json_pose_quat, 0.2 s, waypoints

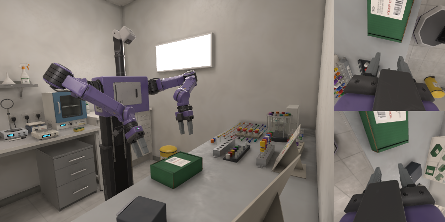R 471 -146 945, 53 4 -85, 84 6 53, 50. L 489 151 987, 14 1 -99, -99 -7 -14, 50. Base. Camera 1171 -607 1262, -74 66 -14, 67 74 -4
{"right": {"position": [0.471, -0.146, 0.945], "rotation": [0.190, 0.655, 0.703, 0.203], "gripper": 0.050}, "left": {"position": [0.489, 0.151, 0.987], "rotation": [0.051, -0.729, 0.681, -0.049], "gripper": 0.050}, "base": [0.000, 0.000, 0.000]}

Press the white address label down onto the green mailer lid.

{"done": true}
